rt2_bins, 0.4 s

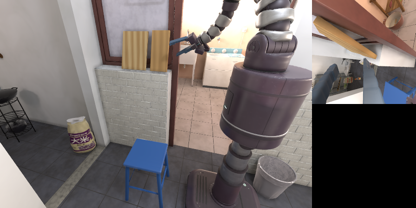R 477 -445 1116, 82 -25 -52, -58 -36 -73, 90. Camera 301 738 1319, 25 -84 -48, -96 -28 -1

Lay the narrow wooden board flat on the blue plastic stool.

0 129 102 121 74 115 152 64
